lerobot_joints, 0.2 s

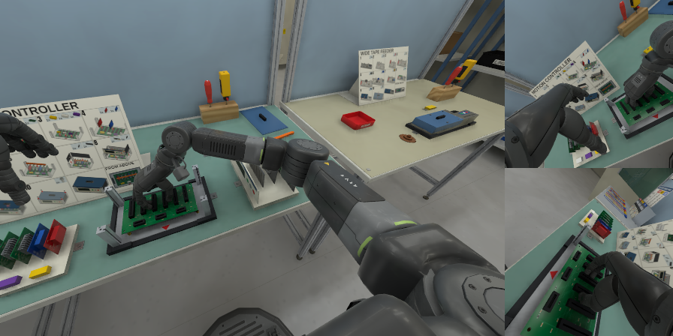R joints 79 12 -76 76 94 -63 -34, 490 96 49, -1 4 -100, -1 100 4, 36, tips 15 21 124, 23 72 125, 6 72 125, -10 43 56, -22 42 51. L joints 107 56 -69 119 79 -97 59, 439 223 272, 0 0 -100, -100 0 0, 96, tips 15 12 123, 21 -106 124, 4 -106 125, -13 -107 122, -28 -104 102. Torso joints 270. Base. Camera 100 -30 503, 65 -29 -70, -38 -92 2
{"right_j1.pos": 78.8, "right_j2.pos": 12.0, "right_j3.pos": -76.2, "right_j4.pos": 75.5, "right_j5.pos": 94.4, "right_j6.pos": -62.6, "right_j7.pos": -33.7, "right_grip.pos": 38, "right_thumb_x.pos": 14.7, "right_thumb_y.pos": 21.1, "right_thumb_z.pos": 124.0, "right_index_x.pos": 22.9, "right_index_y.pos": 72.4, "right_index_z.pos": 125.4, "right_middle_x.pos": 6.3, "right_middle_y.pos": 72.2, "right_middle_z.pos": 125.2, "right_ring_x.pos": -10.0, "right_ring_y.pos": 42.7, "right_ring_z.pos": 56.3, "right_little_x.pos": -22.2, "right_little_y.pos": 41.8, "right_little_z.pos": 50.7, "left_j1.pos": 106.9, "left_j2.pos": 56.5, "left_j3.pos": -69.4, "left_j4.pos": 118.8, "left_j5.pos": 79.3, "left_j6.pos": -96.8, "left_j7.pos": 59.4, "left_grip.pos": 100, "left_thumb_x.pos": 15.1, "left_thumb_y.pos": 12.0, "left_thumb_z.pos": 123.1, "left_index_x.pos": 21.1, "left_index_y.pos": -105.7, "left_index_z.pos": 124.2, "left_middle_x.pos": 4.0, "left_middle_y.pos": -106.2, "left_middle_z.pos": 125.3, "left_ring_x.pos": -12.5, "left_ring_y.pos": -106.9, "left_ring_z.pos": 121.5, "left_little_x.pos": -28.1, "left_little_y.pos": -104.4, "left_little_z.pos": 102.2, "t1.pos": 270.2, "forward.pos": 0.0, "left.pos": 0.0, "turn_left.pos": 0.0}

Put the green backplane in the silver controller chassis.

{"right_j1.pos": 78.8, "right_j2.pos": 12.3, "right_j3.pos": -76.0, "right_j4.pos": 75.6, "right_j5.pos": 94.5, "right_j6.pos": -62.7, "right_j7.pos": -33.9, "right_grip.pos": 23, "right_thumb_x.pos": 17.3, "right_thumb_y.pos": 49.2, "right_thumb_z.pos": 115.9, "right_index_x.pos": 21.7, "right_index_y.pos": 59.0, "right_index_z.pos": 122.4, "right_middle_x.pos": 5.7, "right_middle_y.pos": 58.5, "right_middle_z.pos": 121.1, "right_ring_x.pos": -10.1, "right_ring_y.pos": 42.8, "right_ring_z.pos": 56.2, "right_little_x.pos": -21.8, "right_little_y.pos": 41.8, "right_little_z.pos": 50.6, "left_j1.pos": 107.0, "left_j2.pos": 56.3, "left_j3.pos": -69.3, "left_j4.pos": 118.9, "left_j5.pos": 79.4, "left_j6.pos": -96.9, "left_j7.pos": 59.6, "left_grip.pos": 100, "left_thumb_x.pos": 15.1, "left_thumb_y.pos": 12.0, "left_thumb_z.pos": 123.1, "left_index_x.pos": 21.1, "left_index_y.pos": -105.7, "left_index_z.pos": 124.2, "left_middle_x.pos": 4.0, "left_middle_y.pos": -106.2, "left_middle_z.pos": 125.3, "left_ring_x.pos": -12.5, "left_ring_y.pos": -106.9, "left_ring_z.pos": 121.5, "left_little_x.pos": -28.1, "left_little_y.pos": -104.4, "left_little_z.pos": 102.2, "t1.pos": 270.2, "forward.pos": 0.0, "left.pos": 0.1, "turn_left.pos": 0.0}
